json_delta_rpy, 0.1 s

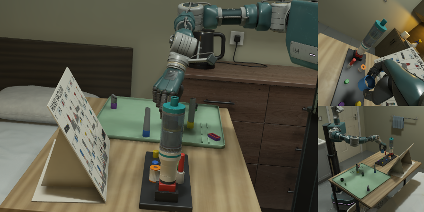R 619 16 181, -1 1 -100, 79 62 0, 35, tips 15 21 124, 24 72 126, 7 71 125, -10 41 64, -21 39 58. Base. Camera 1276 1102 615, -47 -83 -31, -88 47 7

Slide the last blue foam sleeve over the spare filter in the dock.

{"arm": {"position": {"x": 15.8, "y": 15.6, "z": -8.8}, "rotation": {"roll": 0.0, "pitch": 0.0, "yaw": -3.0}, "grip": 0.36}}
